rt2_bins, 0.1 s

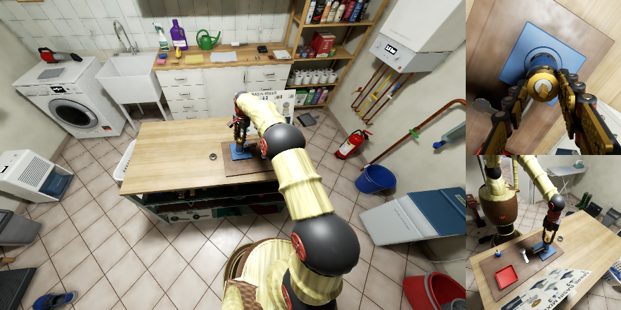R 698 281 1001, 0 0 -100, 61 79 0, 40. Camera 52 209 1736, 57 11 -81, 19 -98 0

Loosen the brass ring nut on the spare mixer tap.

0 128 128 128 128 128 168 254
